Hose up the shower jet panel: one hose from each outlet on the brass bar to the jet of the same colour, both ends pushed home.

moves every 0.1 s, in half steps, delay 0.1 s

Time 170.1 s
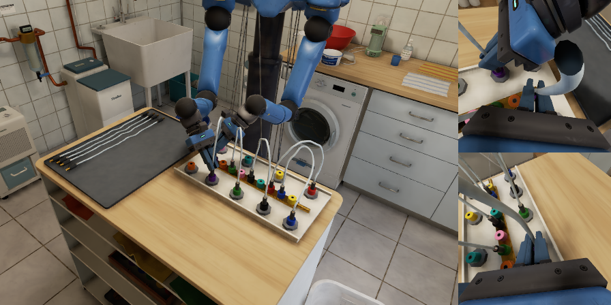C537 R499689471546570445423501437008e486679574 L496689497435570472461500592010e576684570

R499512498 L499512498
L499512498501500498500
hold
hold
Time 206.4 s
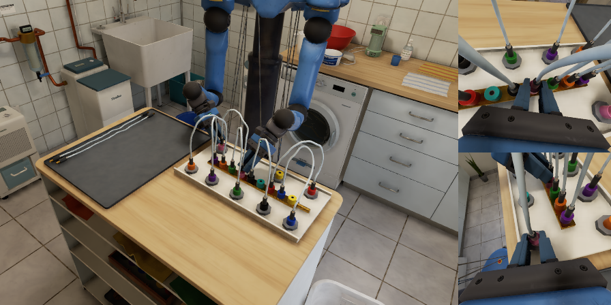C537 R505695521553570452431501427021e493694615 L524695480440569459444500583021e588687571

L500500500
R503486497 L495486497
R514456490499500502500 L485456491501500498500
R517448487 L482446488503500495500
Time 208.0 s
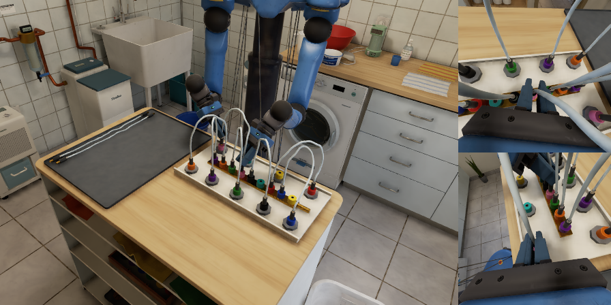C537 R507686519552570451431500427008e492693609 L522687478442571460444500583009e584684565

hold
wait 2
R500510500 L500508500
R501520498502500499500 L500516500
R501528498506500498500 L500526500504500499500
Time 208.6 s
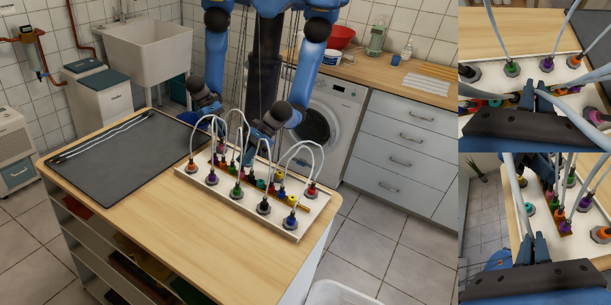C537 R507686518552570451431500427009e492693609 L522687478442571460444500583010e584684565

R499536496 L499536498507500496500
R499536496506500500500 L499538496
hold
R500534494
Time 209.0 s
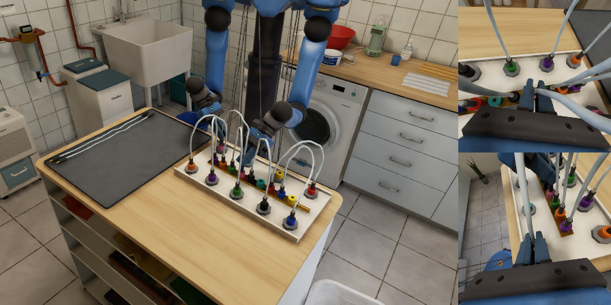C537 R507687519552569450431500427009e492693610 L522687478441570460444500583010e584684565

hold
R500536494 L497536495
R502544491511500501500 L496544493509500496500
R501552487513500501500 L496552491511500495500
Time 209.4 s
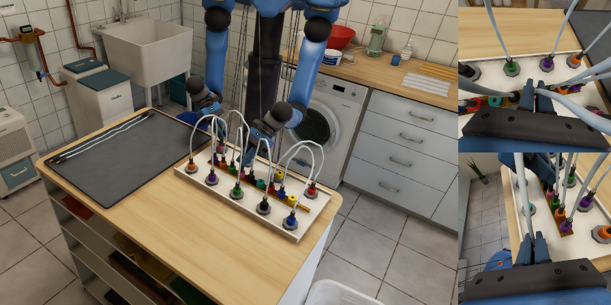C537 R507688519553569450431500427009e492693610 L522688478441570460444500583010e584684565

R499552490513500501500 L497554490511500493500
R498554492513500501500 L498554494511500493500
R497556490 L498556494
R497556488 L497556495
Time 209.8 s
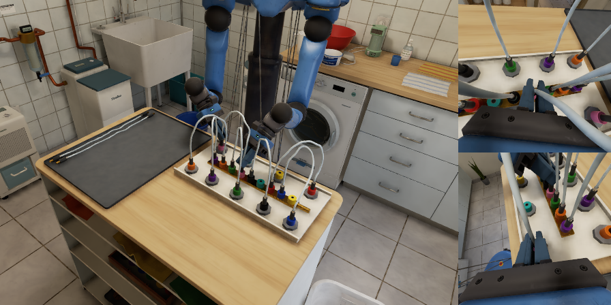C537 R507689518554569451432501427009e492693610 L522689478441570460444499583010e584684565

R497546490511500503500 L497546495509500494500
R498534494510500506500 L499534496507500494500
R499522496507500504500 L499522498505500495500
R499514496505500505500 L499514498
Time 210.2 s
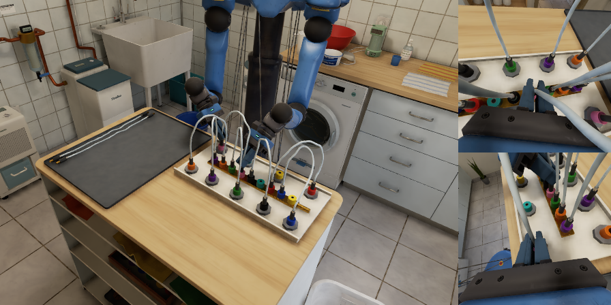C537 R507689518553569451432501427009e492694610 L522689478441570460444499583010e584684565

R499512496 L499512498
L499512498501500498500
R499512496502502501500
hold
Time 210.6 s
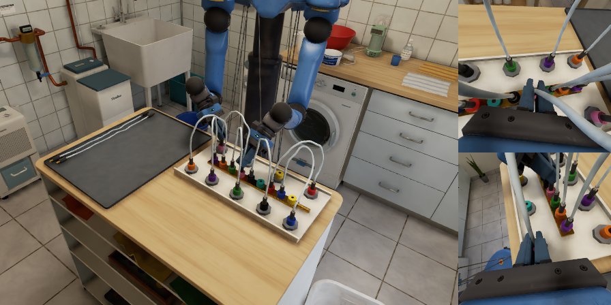C537 R507688518552571452432501427008e492694609 L522689478441571460444500583010e584685565

hold
R499512498502500501512 L499512498503500497511
hold
hold
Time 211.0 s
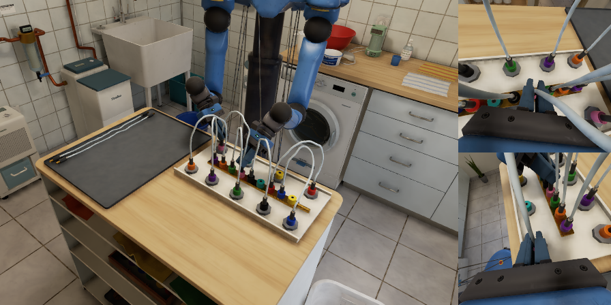C537 R507688518552571452431501427008e492693610 L522689478442571461444500583010e584684565

hold
hold
hold
R496500501 L502498501
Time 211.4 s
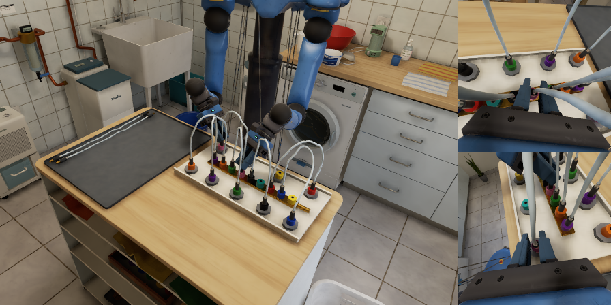C537 R507690518552571453431502428020e492694610 L522690478442572461444499583021e584684565

R484492517 L519492516
R469484531 L536484528
R460476537 L547478531
R458476536498500501500 L545476532500502500500
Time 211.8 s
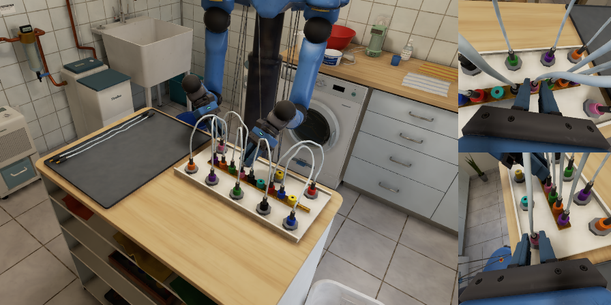C537 R502687522552571452431501428020e492694611 L527687482442572461444499583021e586686567

R460488512495498505500 L523476533499504502500
R457500486489496513500 L498478540499506502500
R431506466480494526500 L483468560497512503500
R402506455472492536500 L474458585495518505500
